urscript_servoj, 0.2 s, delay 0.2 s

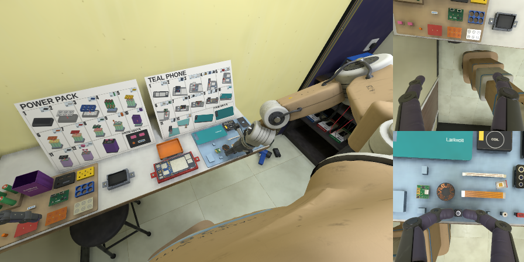R joints 78 66 -121 118 -39 -39 -134, 328 -386 16, 34 -5 -94, -14 -99 0, 13, tips 0 -15 130, 0 14 131. L joints 132 43 -129 124 -67 19 -105, 329 307 236, 0 0 -100, 0 -100 0, 126, tips 0 75 146, 0 -74 147. Torso joints 553. Base. Head -30 50. Camera 84 -40 618, 55 -33 -77, -51 -86 0
servoj([1.3615, 1.1441, -2.1086, 2.0643, -0.6739, -0.6827, -2.3315]) # right
rq_move(229) # right
set_thumb([0.000, -0.015, 0.130]) # right
set_index([0.000, 0.014, 0.131]) # right
servoj([2.2965, 0.7583, -2.2434, 2.1686, -1.1733, 0.3327, -1.8368]) # left
rq_move(0) # left
set_thumb([0.000, 0.075, 0.146]) # left
set_index([0.000, -0.074, 0.147]) # left
set_torso([0.553])
set_base([0.000, 0.000, 0.0000])
set_head([-0.5315, 0.8683])

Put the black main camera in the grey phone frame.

servoj([1.3615, 1.1450, -2.1087, 2.0649, -0.6736, -0.6830, -2.3317]) # right
rq_move(255) # right
set_thumb([0.000, -0.012, 0.130]) # right
set_index([0.000, 0.009, 0.130]) # right
set_base([0.000, 0.000, -0.0002])
